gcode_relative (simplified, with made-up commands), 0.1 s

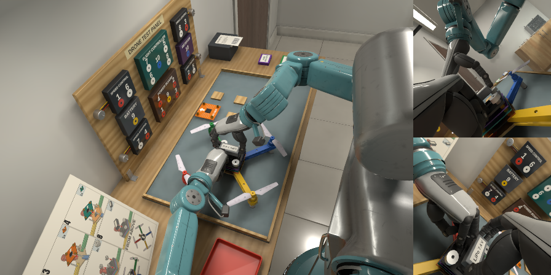R 488 -87 120, 0 0 -100, 100 9 0, 56, tips 15 13 125, 24 83 126, 6 83 125. L 489 -50 86, 6 -59 -80, -7 80 -60, 0, tips 21 -44 80, 17 -52 126, 6 -43 74. Base. Camera 234 378 778, 38 -54 -75, -88 -47 -11

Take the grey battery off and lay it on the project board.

T1 G91 G1 X0.2 Y-0.3 Z1.6 A0.0 B0.0 C0.0 S41.3
T2 G91 G1 X0.0 Y0.3 Z1.0
T2 M100 (index) 0.0 0.9 -1.0
